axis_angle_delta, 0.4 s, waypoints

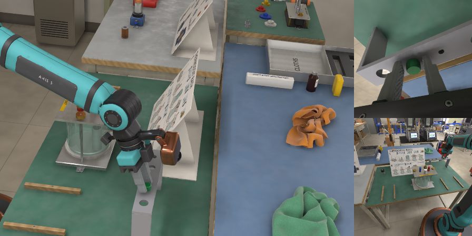R 583 -360 921, 28 -18 -94, 54 84 0, 30. Camera 334 -1427 1841, 24 80 -54, 97 -24 7

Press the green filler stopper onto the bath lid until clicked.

position: 0.0 -0.1 0.8; rotation: -0.61 -0.80 -0.01 0.3; gripper: 0.9
